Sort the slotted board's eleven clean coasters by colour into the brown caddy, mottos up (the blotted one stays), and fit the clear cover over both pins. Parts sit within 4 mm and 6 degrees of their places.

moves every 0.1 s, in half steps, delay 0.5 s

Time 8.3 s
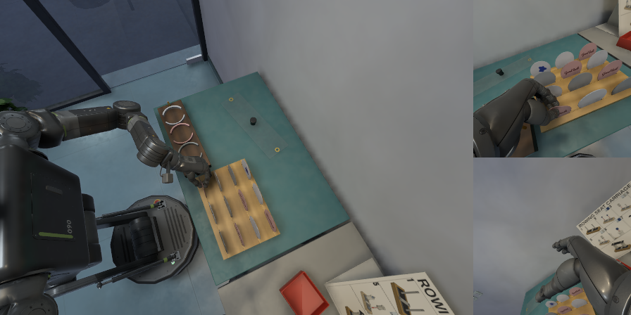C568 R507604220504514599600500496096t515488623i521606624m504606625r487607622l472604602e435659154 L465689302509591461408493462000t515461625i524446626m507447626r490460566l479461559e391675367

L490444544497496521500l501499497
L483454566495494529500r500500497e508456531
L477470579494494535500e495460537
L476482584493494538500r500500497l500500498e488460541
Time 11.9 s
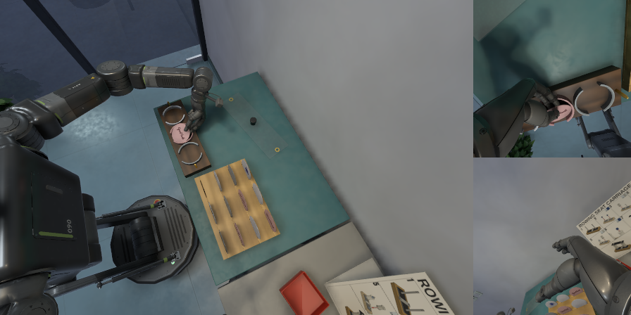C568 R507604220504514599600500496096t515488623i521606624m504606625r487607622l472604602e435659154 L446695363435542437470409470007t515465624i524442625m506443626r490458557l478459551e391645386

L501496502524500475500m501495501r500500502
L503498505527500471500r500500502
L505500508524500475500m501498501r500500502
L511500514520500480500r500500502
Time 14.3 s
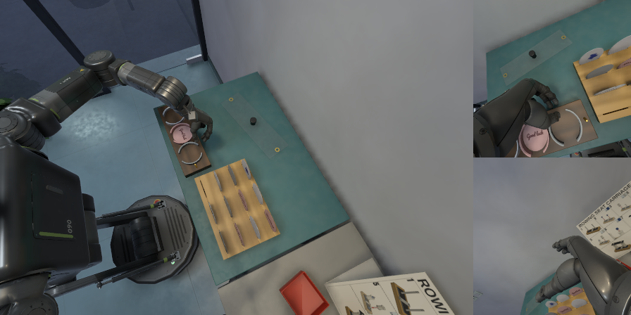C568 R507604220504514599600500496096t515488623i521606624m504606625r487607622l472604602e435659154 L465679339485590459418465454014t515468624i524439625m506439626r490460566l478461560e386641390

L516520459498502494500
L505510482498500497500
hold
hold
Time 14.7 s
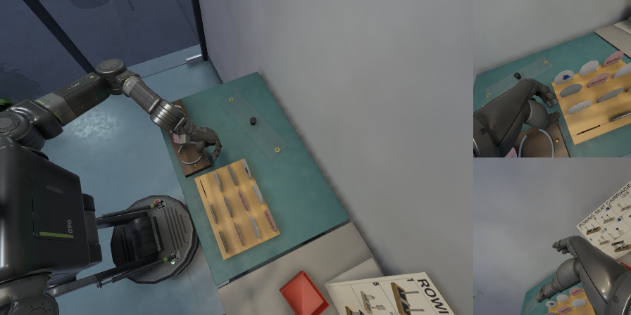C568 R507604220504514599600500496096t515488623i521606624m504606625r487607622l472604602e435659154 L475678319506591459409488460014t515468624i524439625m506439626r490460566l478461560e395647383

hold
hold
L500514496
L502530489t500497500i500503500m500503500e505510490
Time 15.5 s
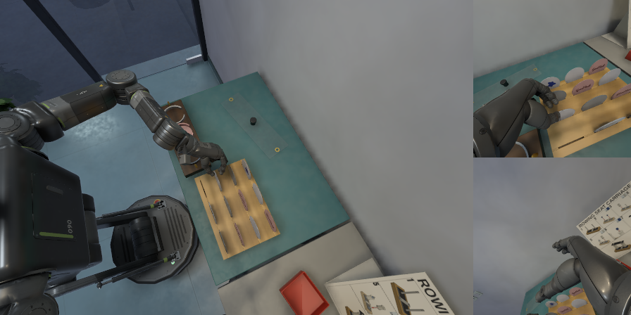C568 R507604220504514599600500496096t515488623i521606624m504606625r487607622l472604602e435659154 L479682311510590458408493461014t515468624i524439625m506439626r490460566l478461560e398651379

L498500501t500495500
Lt500499499i499502499m500501499
Lt500492497i498504498m500503498r500500499l501500499
L498496501t501485494i498507497m500506496r500500497l501500497
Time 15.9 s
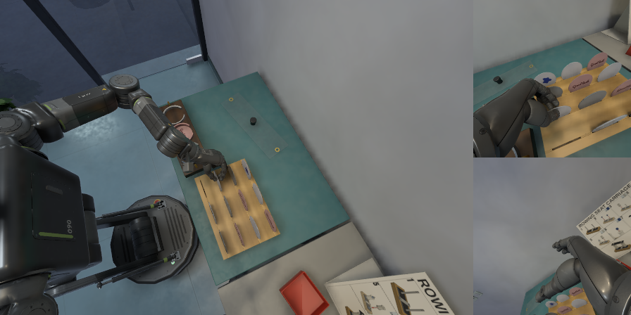C568 R507604220504514599600500496096t515488623i521606624m504606625r487607622l472604602e435659154 L479689308510590458408492461003t515463625i524445626m506445626r490460566l478461560e399654377

L498478501t502482493i498508497m499508496
L499460506501500502500r500500497
L489448524501498509500i498509497m499508496r500500497l501499497
L480446546496498517500
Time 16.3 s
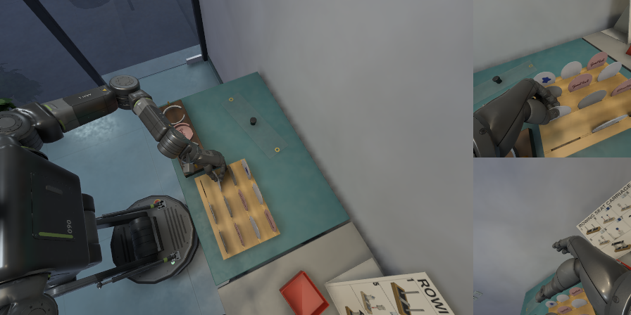C568 R507604220504514599600500496096t515488623i521606624m504606625r487607622l472604602e435659154 L480689308510590458408493461000t515462625i524447626m506447626r490460566l478461559e399654377

L465458572495496525500r500500497e472458537
L453478587495494529500r500500497l500500498e459462543
L448488593494494532500
L447492595494494535500r500499498l500500498
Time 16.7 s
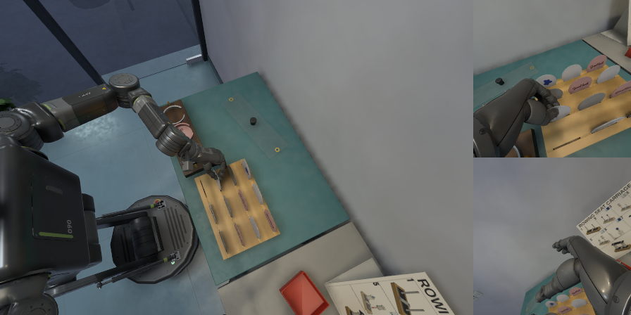C568 R507604220504513599600500496096t515488623i521606624m504606625r487607622l472604602e435659154 L479683309508591459409490461000t515460624i524448626m506448625r490460562l479461556e399650378

L449496594494494535500
L449500592494496535500
L448502593495496537500r499499499l500499499
L448502593495494537500
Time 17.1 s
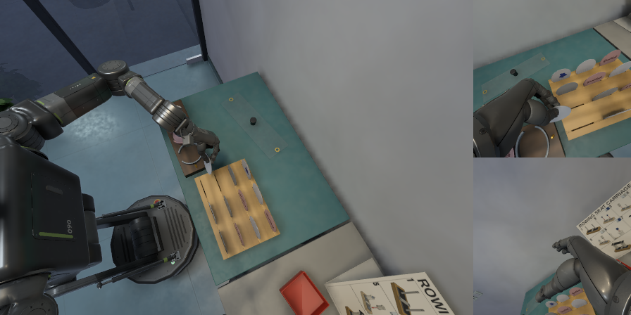C568 R507604220504514599600500496096t515488623i521606624m504606625r487607622l472604602e435659154 L469677326491589455414471458000t515460624i524448626m506448625r490460559l479460553e391643387

L446504594495494537500
L446508594494494535500r500499499l500499499
L447512595495494534500e478486510
L448514593494494532500e484486508
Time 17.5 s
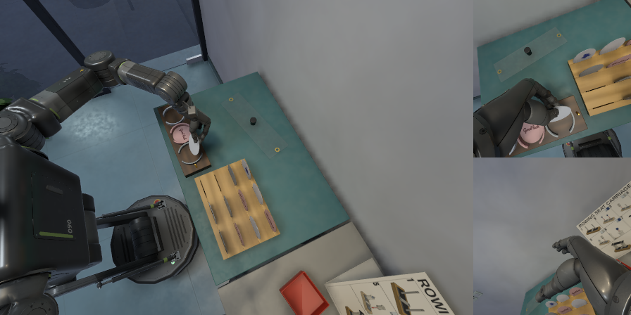C568 R507604220504514599600500496096t515488623i521606624m504606625r487607622l472604602e435659154 L458677346471582450427448457000t515460624i524448626m506448625r490459558l479460552e383639392

L448516590495496529500
L451522583497496525500
L461528565500498514500
L473528543500500504500
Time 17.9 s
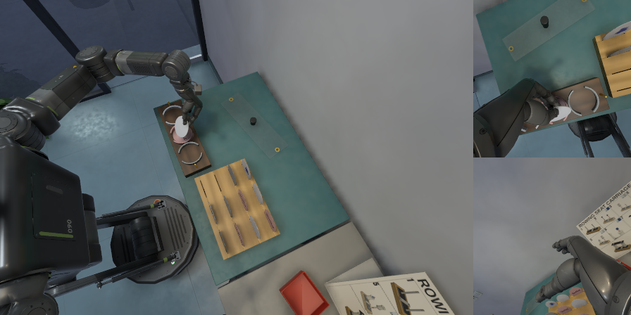C568 R507604220504514599600500496096t515488623i521606624m504606625r487607622l472604602e435659154 L446678365454569445445429457000t515460624i524448626m506448625r490458556l478459551e377637394

L485518521
hold
hold
hold
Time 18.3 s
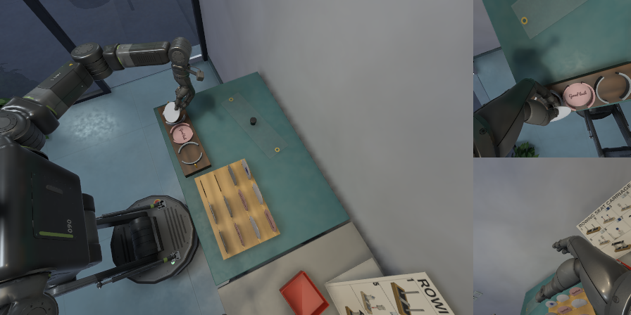C568 R507604221504514599600500496096t515488623i521606624m504606625r487607622l472604602e435659154 L436682382445559441459419458000t515460624i524448626m506448625r490458556l478458551e374636395

L498498501
L498502501498500501500
L501518502496498505500
L501534502494496509500
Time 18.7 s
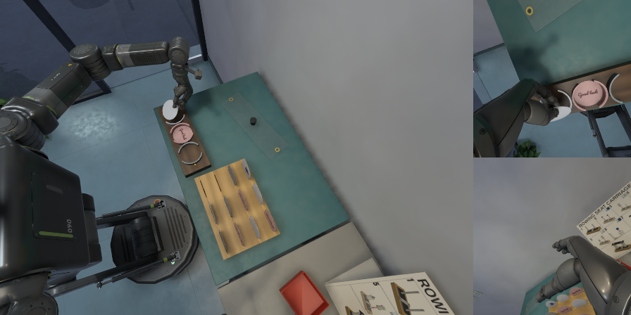C568 R507604221504514599600500496096t515488623i521606624m504606625r487607622l472604602e435659154 L434685385444559442459419458000t515460624i524448626m506448625r490458556l478458551e373637396

L501540502489498512500
L501536502486500511500t502487496i498506497m499506497r500499500
L501528502486500511500t501496499i499502499m500502499
L501522502489500512500t500501500i500499500m500499500r500501500
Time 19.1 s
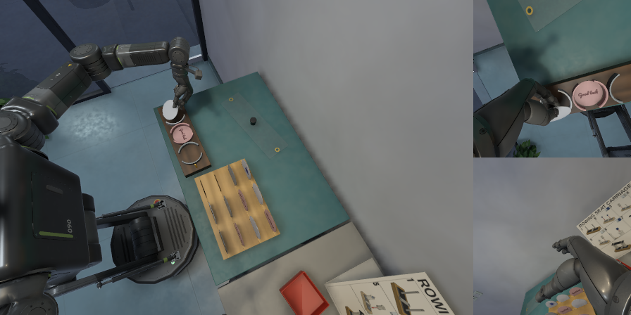C568 R507604220504514599600500496096t515488623i521606624m504606625r487607622l472604602e435659154 L434686385444557440461418458000t515460624i524448626m506448625r490458556l478458551e374638395

L500512500493500507500t500501500i500499500r500501500
Lt500502500i500498500m500498500
L497498499500500500500t500502500i500497500m500497500
Lt500505500i500493500m500493500r500500501l500501501
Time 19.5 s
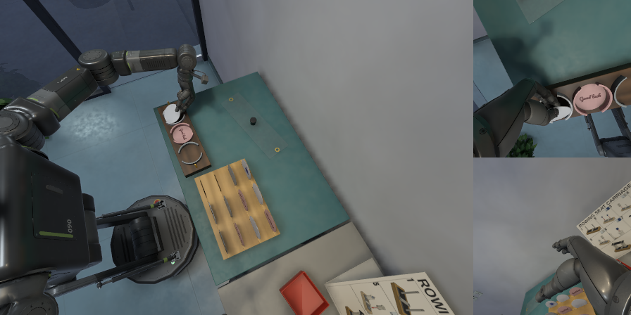C568 R507604221504514599600500496096t515488623i521606624m504606625r487607622l472604602e435659154 L435694386440546435469411466000t515461624i524448626m506448625r490457556l478458551e380642392

Lt500506500i500492500m500493500r500502503
Lt500504500r500501506l500501504
Li500497500
Lm500495501r500500503l501501506
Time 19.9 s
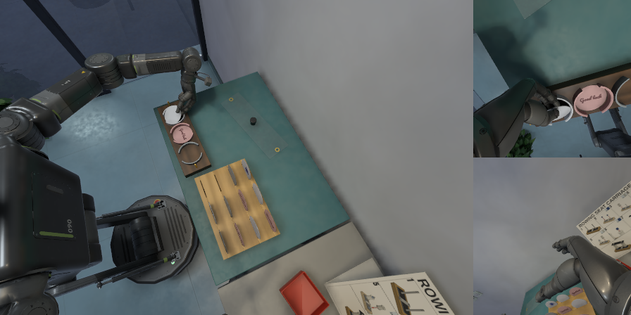C568 R507604221504514599600500496096t515488623i521606624m504606625r487607622l472604602e435659154 L435695386438542434472409469002t515463625i524446626m506445626r490458556l478458551e382643391

L500502500i499500500r500500502
Lm500495501r500500502l501501504
Lm501494501r500500502l500500502
Lr500500502
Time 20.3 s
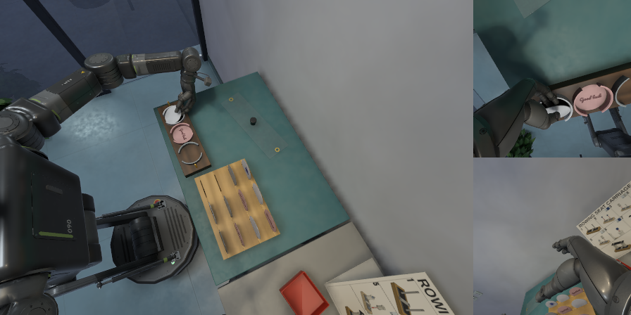C568 R507604220504514599600500496096t515488623i521606624m504606625r487607622l472604602e435659154 L435695385438542434472409469013t515468624i524439625m506441625r490460561l478460554e382643391

L499500503506500494500m501493502r500500502l500500501
L502498503517500482500m501492502
L504498507524500475500
L504500507528500473500
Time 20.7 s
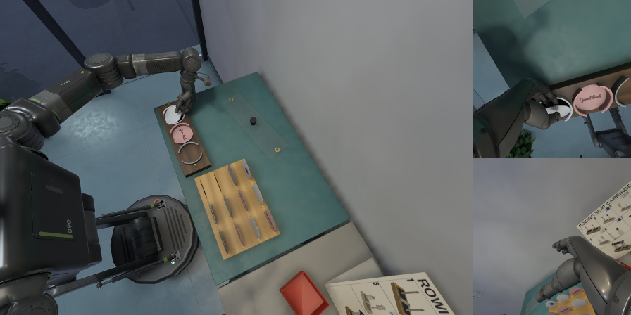C568 R507604220504514599600500496096t515488623i521606624m504606625r487607622l472604602e435659154 L435695385438542434472409468013t515468625i523439625m506442624r490460564l479461559e382643391

L506502510526500474500
L512500516520500480500m500496501
L518496521513500487500e495488503
L522486524509500492500m499501500
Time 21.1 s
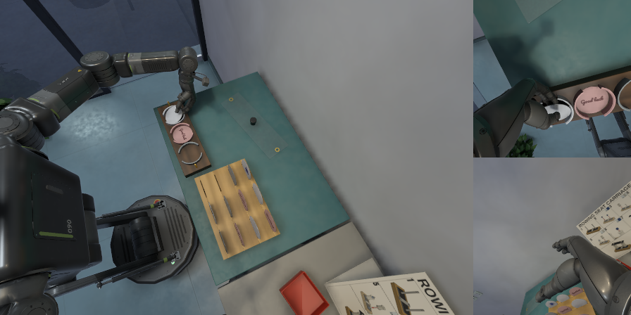C568 R507604220504514599600500496096t515488623i521606624m504606625r487607622l472604602e435659154 L435695386443555439463417459015t515468625i523439625m507438625r490460566l479461560e376642394

L512478516507500493500m499504500
L496474498507500493500m500504499
L483484485506500494500
L476508477
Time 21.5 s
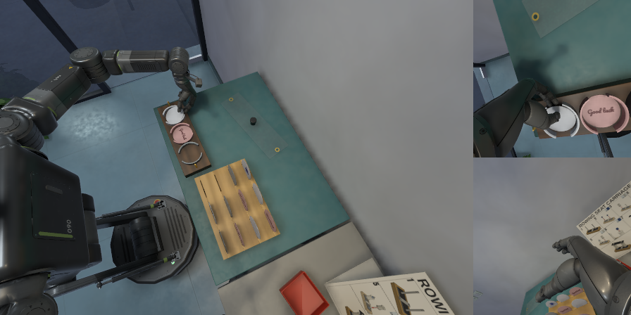C568 R507604220504514599600500496096t515488623i521606624m504606625r487607622l472604602e435659154 L438696389453572449451430447017t515468625i523439625m507434626r490460566l479461560e371640396

L485508476501500497500m500501500
L507484481500502493500
L532460472500504486500
L551454451499506479500
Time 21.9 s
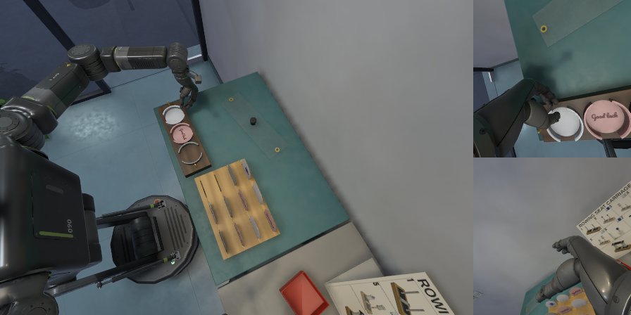C568 R507604221504514599600500496096t515488623i521606624m504606625r487607622l472604602e435659154 L439692390456577453448436444015t515468625i523439625m506438625r490460566l479461560e368638397

L562456430498508475500
L565462420500510474500
L565468416501510471500e532502491
L564474414500508469500e534502490
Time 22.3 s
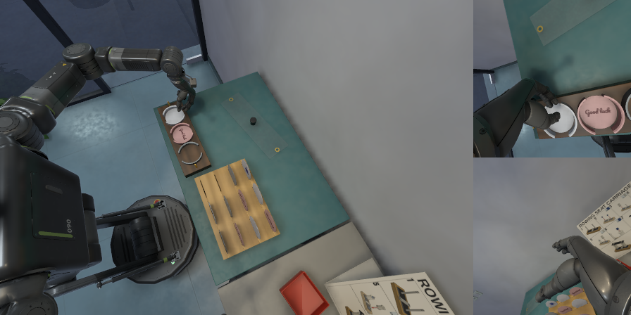C568 R507604221504514599600500496096t515488623i521606624m504606625r487607622l472604602e435659154 L440690385460579454444439444015t515468625i523439625m507439625r490460566l479461560e367638397

L562480415500508469500
L562482411500508469500
L562486411498508471500
L562488408498510471500
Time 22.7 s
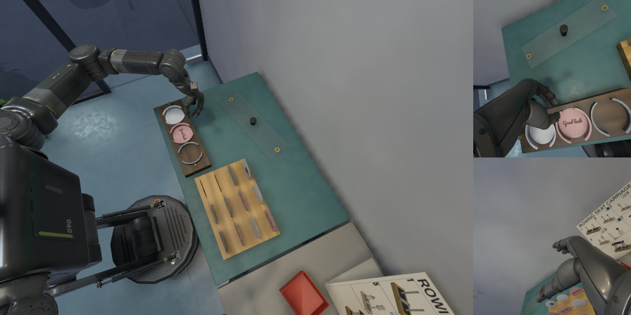C568 R507604220504514599600500496096t515488623i521606624m504606625r487607622l472604602e435659154 L455682369473586456429451449014t515468625i523439625m506439625r490460566l479461560e373638395

L562492411501510471500
L560494412501508471500e549516469
L559500410499506472500e551518465
L557504411498506475500
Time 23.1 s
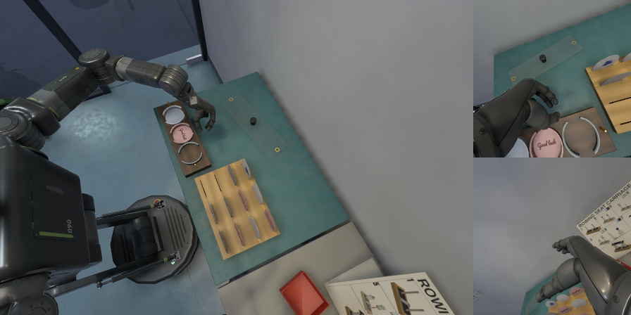C568 R507604220504514599600500496096t515488623i521606624m504606625r487607622l472604602e435659154 L469679350489590457417468453014t515468625i523439625m506439625r490460566l479461560e382641392

L548512419498506482500
L535516440
L520516464501500497500
L508508486
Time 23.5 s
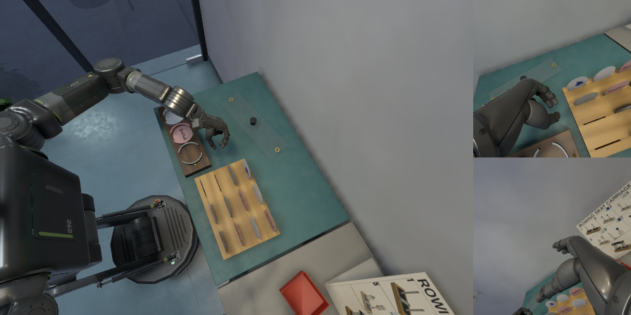C568 R507604220504514599600500496096t515488623i521606624m504606625r487607622l472604602e435659154 L483678331505590457410486459014t515468625i523439625m506439625r490460566l479461560e393644385

hold
hold
hold
hold
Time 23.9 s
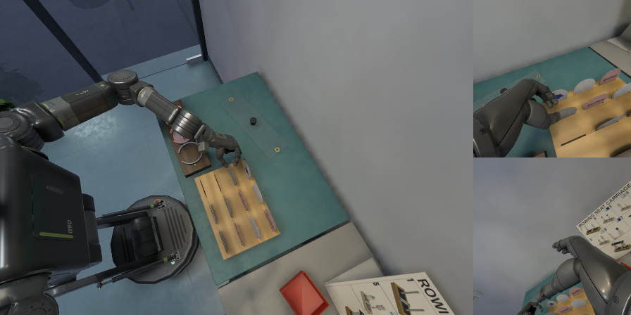C568 R508604220504514599600501496096t515488623i521606624m504606625r487607622l472604602e435659154 L492681317511590457408493462014t515468625i523439625m506439625r490460566l479461560e401649377

hold
L497498502
hold
hold
hold
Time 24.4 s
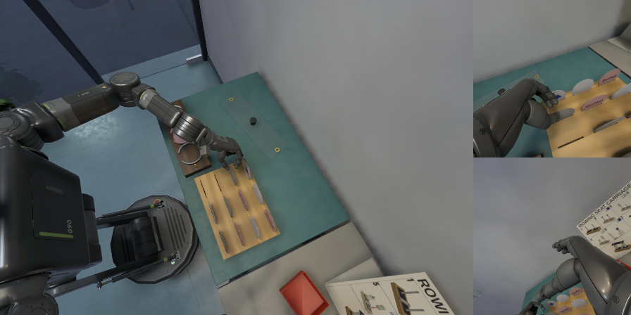C568 R507604220504514599600500496096t515488623i521606624m504606625r487607622l472604602e435659154 L492682317511590457408493461014t515468625i523439625m506439625r490460566l479461560e402649377

L500512496
L502528489t500497500i500503500m500503500
L502536485t500494500i500505500m500505500
L502530485i500505500m500505500
L501518490t500495500i500506500m500505500
Lt500495500i500506500m500505500
Lt500495500i500506500m500505500
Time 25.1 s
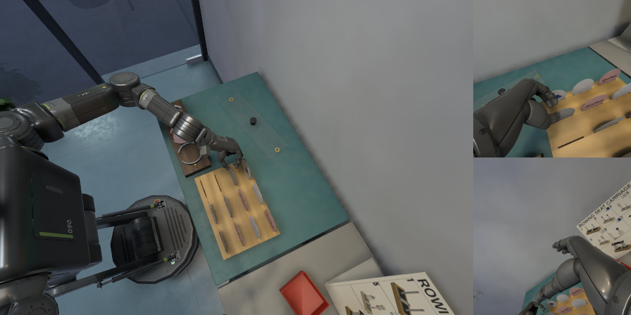C568 R507604220504514599600500496096t515488623i521606624m504606625r487607622l472604602e435659154 L492684316511590457408493461014t515468625i523439625m506439625r490460566l479461560e402651376

Lt500497499i500502499m500501499
Lt501491496i499504497m499503497r500500499l500500498
L498494501t502484493i498506496m499506496r500500497
L499478503t502483493i498507497l501500497
